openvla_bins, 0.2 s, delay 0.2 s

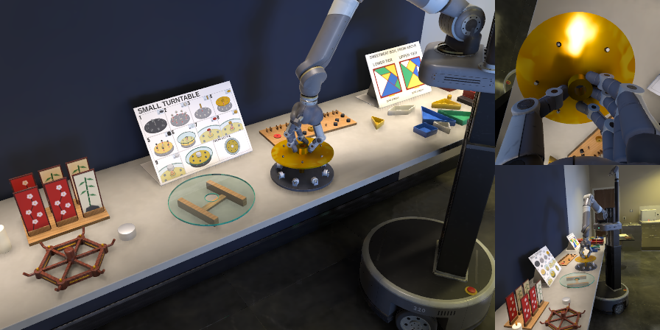R 209 -73 1710, -1 83 56, -84 -31 44, 34, tips 0 -26 175, 30 23 178, 0 32 179, -30 8 173. Base. Camera 972, -4 -85 -53

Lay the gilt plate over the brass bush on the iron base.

128 136 133 128 128 128 32 128 128 128 128 128 128 128 128 128 128 128 128 128 128 128
